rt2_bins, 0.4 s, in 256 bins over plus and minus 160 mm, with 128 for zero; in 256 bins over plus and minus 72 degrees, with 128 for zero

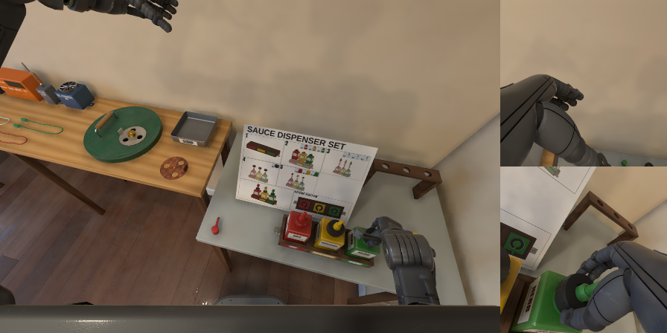R 315 -350 153, 0 0 -100, 81 -59 0, 40, tips 14 12 105, 20 64 105, 5 65 105, -8 35 47, -18 35 43. L 561 144 611, 7 -81 -58, -99 -11 2, 81, tips 13 10 103, 18 -89 104, 3 -89 105, -11 -90 102, -24 -88 86. Base. Head 0 55. Camera 125 1 768, 57 0 -82, 0 -100 0

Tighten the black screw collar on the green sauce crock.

0 128 128 128 128 128 139 112 128 114 130 129 137 129 128 137 130 128 128 128 128 128 128 128 128 128 128 128 128 0 128 128 128 128 128 128 128 128 128 128 128 128 128 128 128 128 128 128 128 128
